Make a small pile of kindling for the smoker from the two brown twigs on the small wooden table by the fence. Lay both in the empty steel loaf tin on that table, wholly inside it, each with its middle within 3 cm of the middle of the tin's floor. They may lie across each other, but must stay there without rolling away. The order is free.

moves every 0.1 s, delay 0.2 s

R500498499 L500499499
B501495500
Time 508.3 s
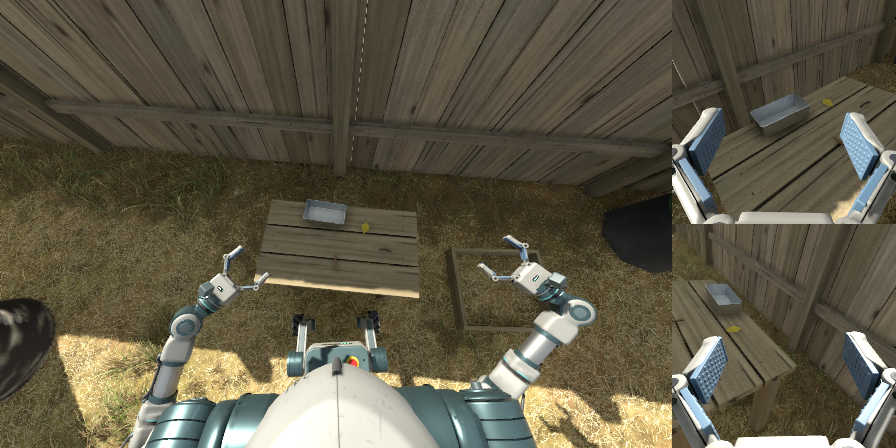C569 R613656292431507572569474568096e603681195 L442657286567507574573513433096e391666168

B502484500
R501500500 B504468500
B506454500
L506496500 B507445500
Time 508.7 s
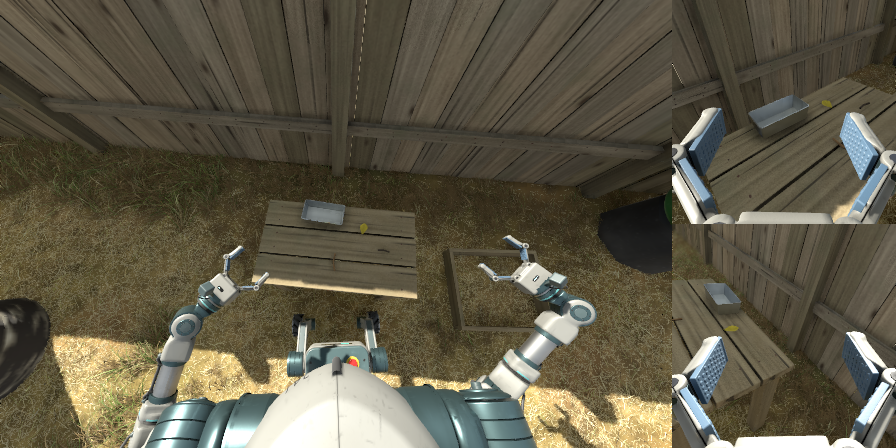C568 R615655292431507572568473568096e604681195 L444658286567506574573512433096e392665168

B507444500
B507448499
B506458499
B504472500
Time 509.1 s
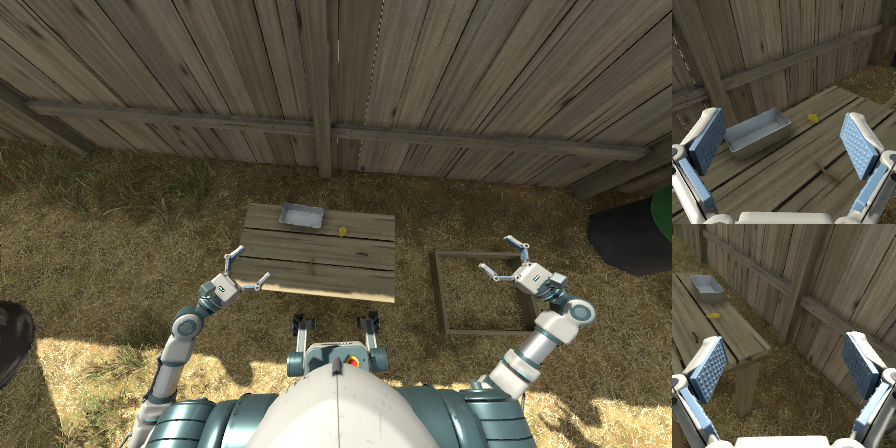C568 R614656292431506572569474568096e600681195 L443657286567507574573513433096e387665168

B502487500
hold
hold
hold
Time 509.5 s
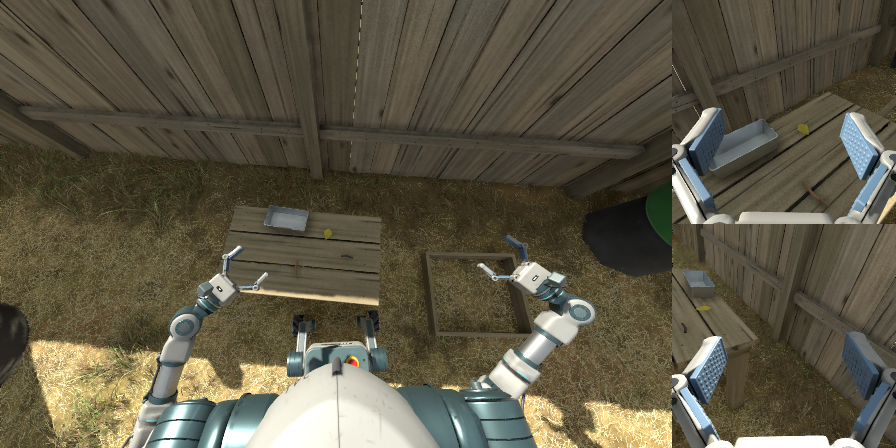C569 R610657292431506572569474568096e599681195 L440657286567507574573513433096e387666167

hold
hold
hold
hold
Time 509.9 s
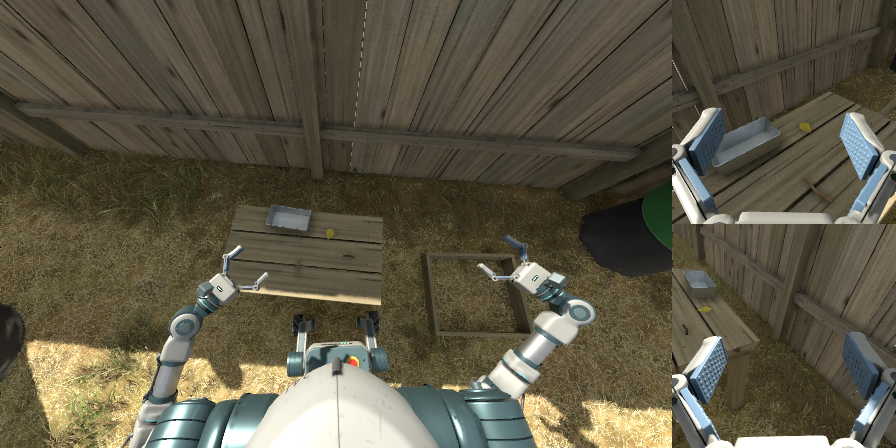C569 R613656292431507572568474568096e603681195 L442657286567507574573513433096e391666168

hold
hold
L502506504498498501496
L505514510495496503485
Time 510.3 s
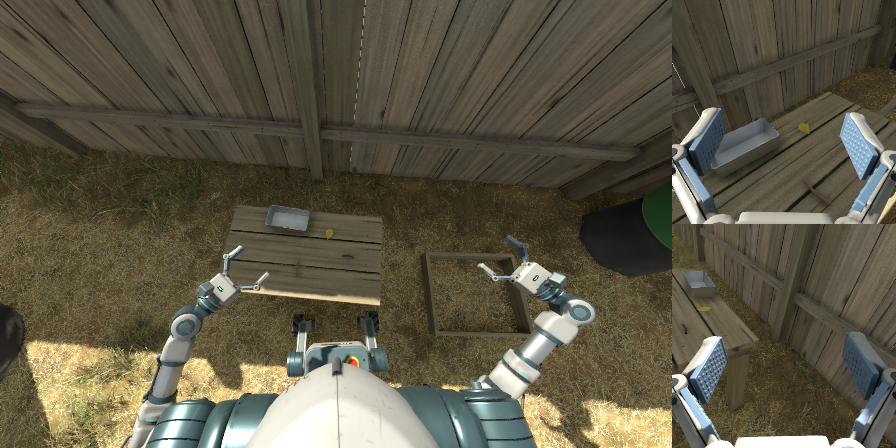C569 R613656292431507572569474568096e603681195 L442657286567507574573513433096e390665168

L509523515492494506500e493504519
L512529518489493508481e519527520
L515533517485490509500e543543519
L517537514481487510483e562549520
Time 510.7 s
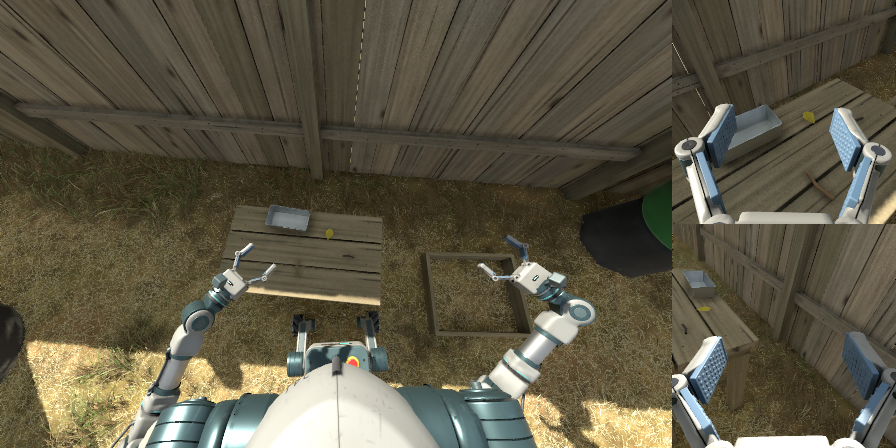C569 R613656292431507572569474568096e603681195 L446665291561517577576512437079e388665172

L516534507479485511500e574546519
L516530501478485511486e580538520
L515528495478486510500e581527520
L515527490477486508488e579517519
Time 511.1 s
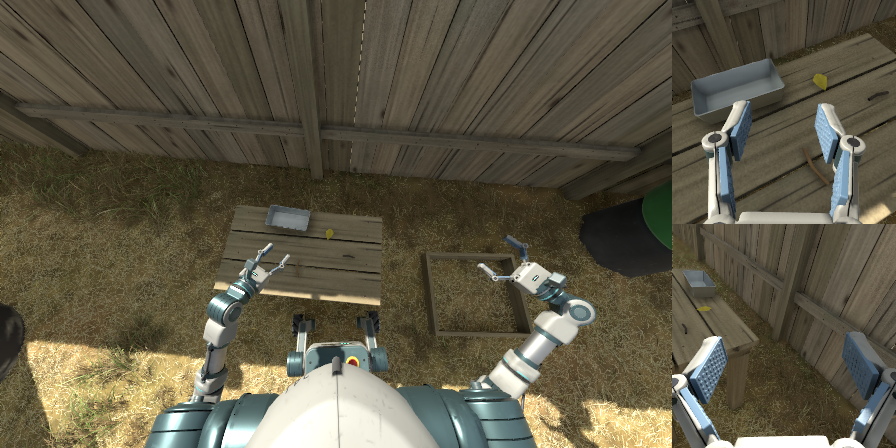C569 R613656292431507572569474568096e603681195 L452680296542546578586507450055e411684180

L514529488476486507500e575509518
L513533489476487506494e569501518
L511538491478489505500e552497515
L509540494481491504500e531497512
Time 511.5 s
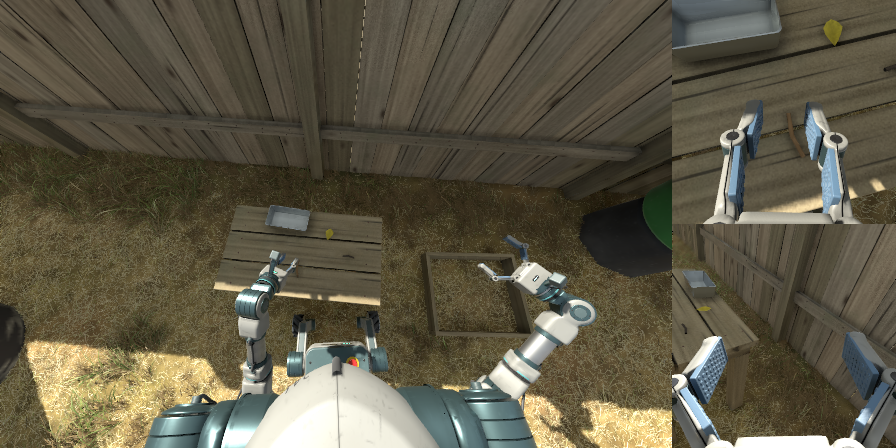C569 R613656292431507572569474568096e602681195 L459693293521574564594502467035e444692186

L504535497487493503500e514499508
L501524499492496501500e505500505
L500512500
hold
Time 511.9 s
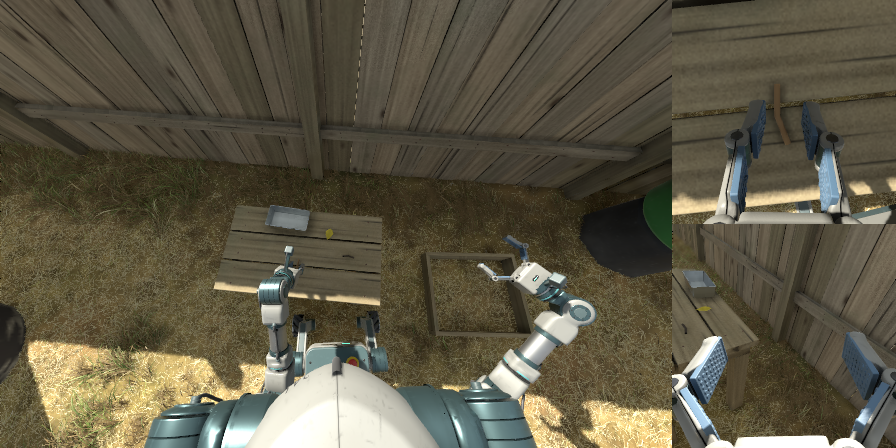C569 R612656292431507572569474568096e602681195 L462709291510588547598500479032e460691190

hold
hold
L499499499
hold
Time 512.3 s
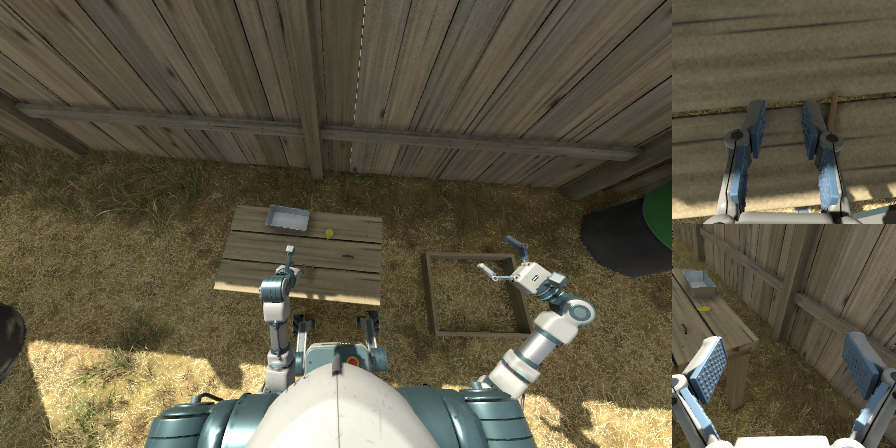C569 R612656292431507572569474568096e602681195 L462711291510589545598500479032e460691191

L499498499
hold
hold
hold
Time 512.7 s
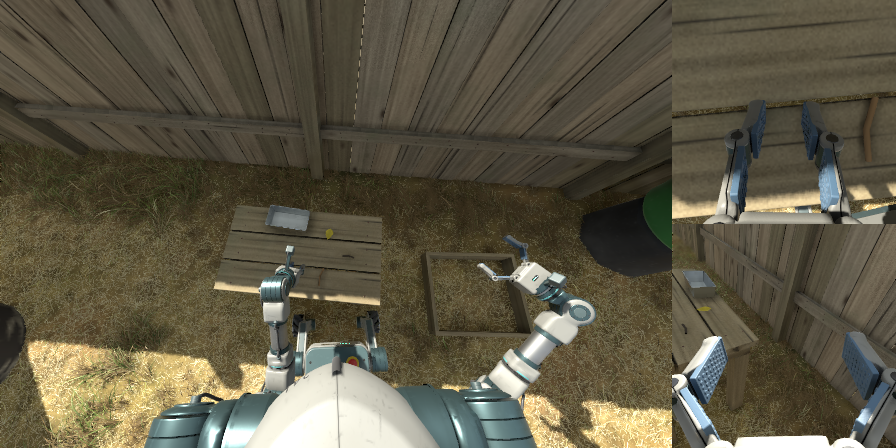C569 R612656292431507572569474568096e602681195 L462711291510589545598500479032e460691191

L505493497500501500500
L512487495500504500500
L523487491500508500500
L532491487500512500500e503499495
L537498485500513500500e501499492
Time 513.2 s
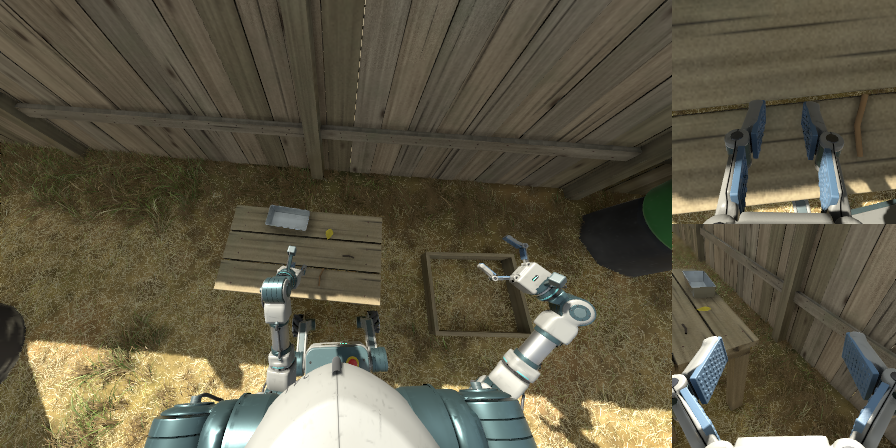C569 R612656292431507572569474568096e602681195 L464709290511589545597500477032e461691191

L535505485500512500500
L527509489500509499500
L516509493500505499500
L507506496
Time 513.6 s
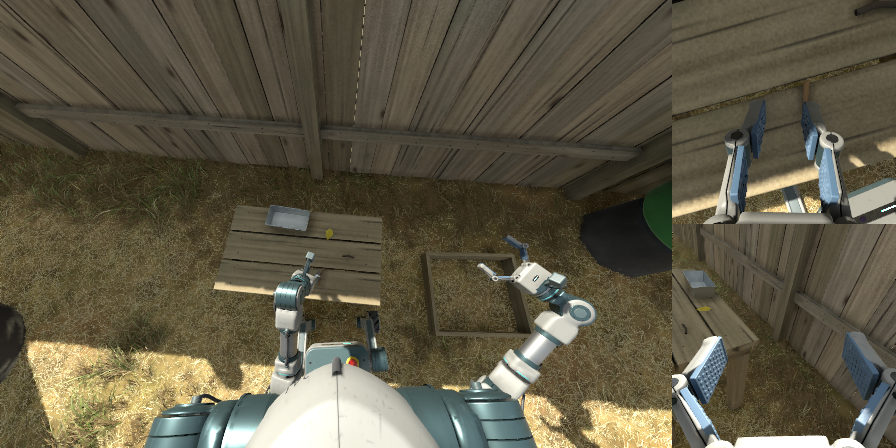C569 R612656292431507572569474568096e602681195 L479708284518589542592501460032e462690187

L502501499500501500500
hold
hold
L499499499
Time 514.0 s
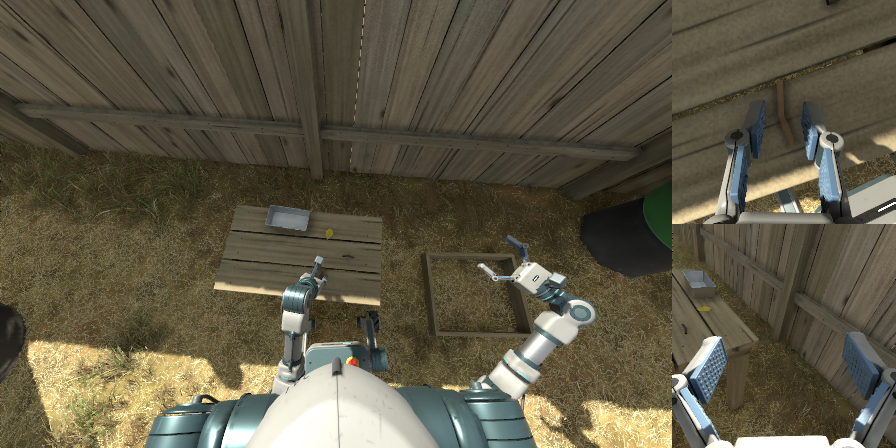C569 R612656292431507572569474568096e602681195 L483711283520589541590500456032e462689185

L500501499500499500500
L501502500
L502503500500498499500
L501504500
L500504500500498500500
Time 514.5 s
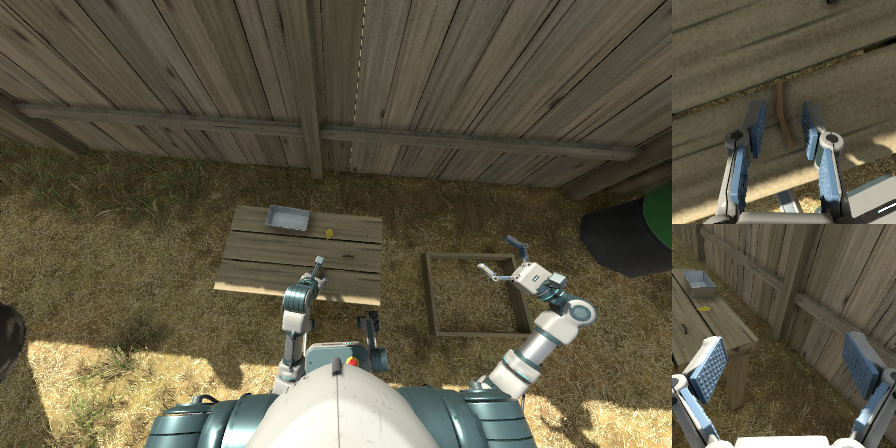C569 R612656292431507572569474568096e602681195 L484712283520589541590500456032e463689185

L500504500
L500504499
L500504499
L500504499
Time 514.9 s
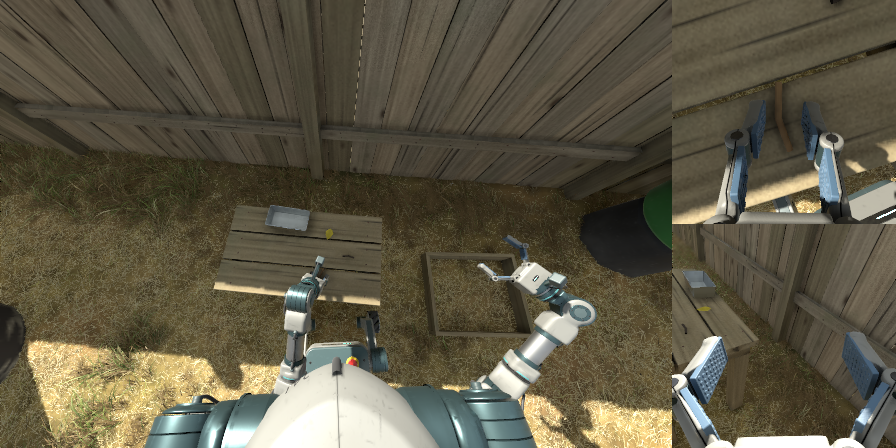C569 R612656292431507572569474568096e602681195 L484714283519589541591500459032e464689184

L499504499e495501500
L499504500
L499503500
L500504499
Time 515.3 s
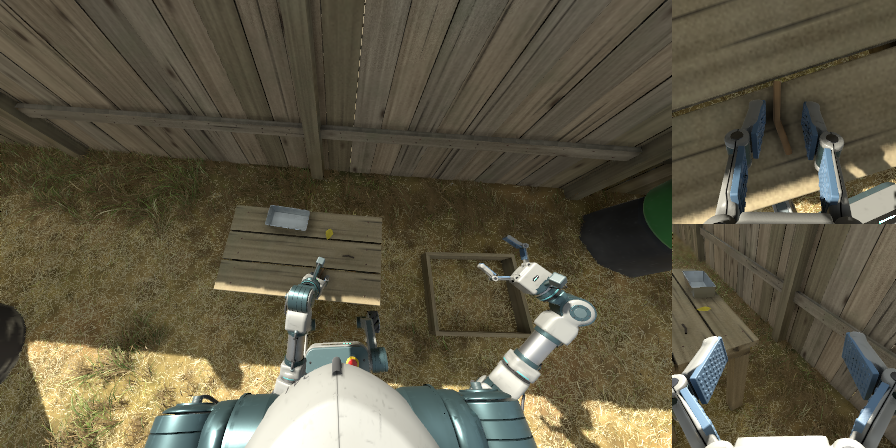C569 R612656292431507572569474568096e602681195 L484717283519589541591500459032e463689183

L500499499
hold
hold
hold
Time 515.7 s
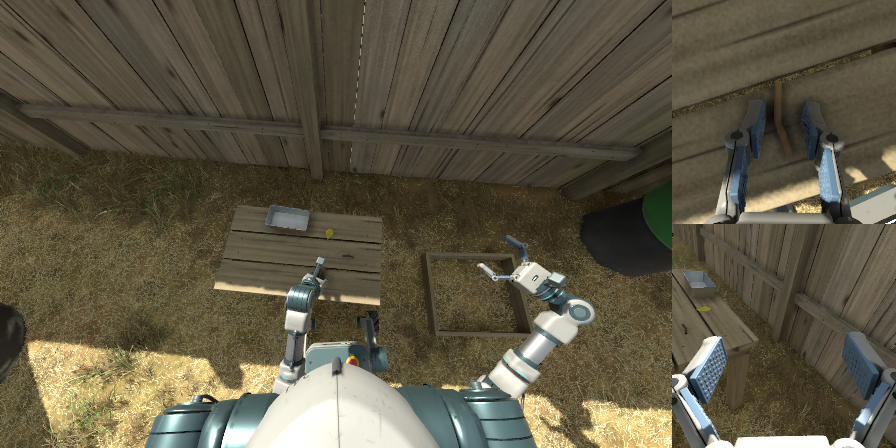C568 R612656292431507572569474568096e602681196 L484718283519589542591500459032e462689184

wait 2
L500499500500500500475
hold
L500499499
hold
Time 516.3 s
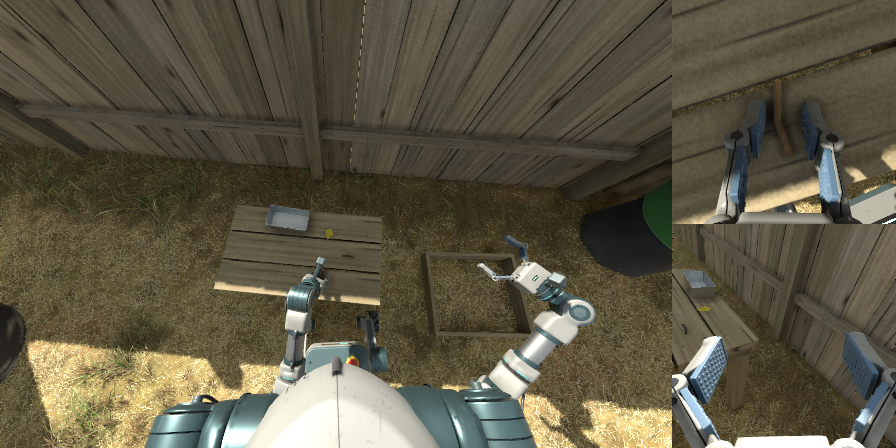C569 R612656292431507572569474568096e602681195 L484718283519589541591500459030e462689183

hold
hold
L500499500501500500496
hold
